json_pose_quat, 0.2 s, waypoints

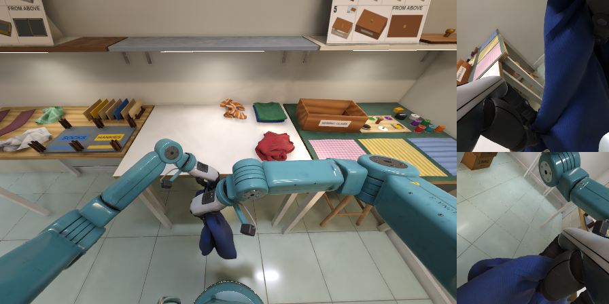R 336 56 874, -1 0 -100, 9 100 -1, 0, tips -4 48 118, 19 33 118, 9 50 126. L 469 66 822, 0 0 -100, -4 100 0, 0, tips 3 -35 124, 20 -45 124, 5 -52 126. Base. Head -1 46. Camera 163 -1 1338, 69 -1 -72, -2 -100 0
{"right": {"position": [0.336, 0.056, 0.874], "rotation": [0.002, -0.045, -0.999, 0.003], "gripper": 0.000, "thumb": [-0.004, 0.048, 0.118], "index": [0.019, 0.033, 0.118], "middle": [0.009, 0.050, 0.126]}, "left": {"position": [0.469, 0.066, 0.822], "rotation": [0.001, -0.018, 1.000, 0.001], "gripper": 0.000, "thumb": [0.003, -0.035, 0.124], "index": [0.020, -0.045, 0.124], "middle": [0.005, -0.052, 0.126]}, "base": [0.000, 0.000, 0.000], "head": [-0.017, 0.800]}

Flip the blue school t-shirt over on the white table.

{"right": {"position": [0.324, 0.058, 0.879], "rotation": [0.001, -0.040, -0.999, -0.001], "thumb": [0.017, 0.067, 0.111], "index": [0.018, 0.029, 0.115], "middle": [0.005, 0.038, 0.119]}, "left": {"position": [0.459, 0.064, 0.826], "rotation": [0.000, -0.013, 1.000, 0.000], "thumb": [0.018, -0.069, 0.109], "index": [0.019, -0.028, 0.114], "middle": [0.005, -0.041, 0.119]}}
